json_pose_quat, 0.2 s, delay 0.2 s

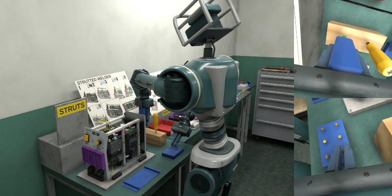R 274 -137 840, 6 76 -65, 100 -8 0, 8. L 493 -144 959, 0 0 -100, -100 -2 0, 42. Base. Camera -421 1026 1480, 59 -77 -26, -80 -60 -2
{"right": {"position": [0.274, -0.137, 0.840], "rotation": [0.285, -0.668, -0.614, -0.310], "gripper": 0.008}, "left": {"position": [0.493, -0.144, 0.959], "rotation": [0.001, 0.713, -0.701, 0.000], "gripper": 0.042}, "base": [0.000, 0.000, 0.000]}

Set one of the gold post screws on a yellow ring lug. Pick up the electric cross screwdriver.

{"right": {"gripper": 0.000}, "left": {"position": [0.493, -0.144, 0.962], "gripper": 0.032}}
